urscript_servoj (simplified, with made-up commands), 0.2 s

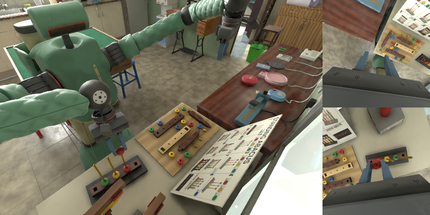R joints 131 53 -112 134 -88 84 96, 593 -211 193, 36 -13 -93, -32 -95 0, 26. L joints 123 54 -95 99 113 -108 48, 716 330 364, 0 0 -100, 0 -100 0, 44. Torso joints 450. Camera 876 -355 675, -41 58 -70, 81 58 0
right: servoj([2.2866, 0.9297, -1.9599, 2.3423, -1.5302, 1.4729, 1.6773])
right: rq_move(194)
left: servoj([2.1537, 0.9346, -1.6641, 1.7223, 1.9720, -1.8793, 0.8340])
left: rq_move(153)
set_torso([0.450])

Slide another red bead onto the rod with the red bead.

right: servoj([2.2491, 0.9268, -2.0050, 2.3679, -1.6012, 1.4335, 1.7140])
right: rq_move(253)
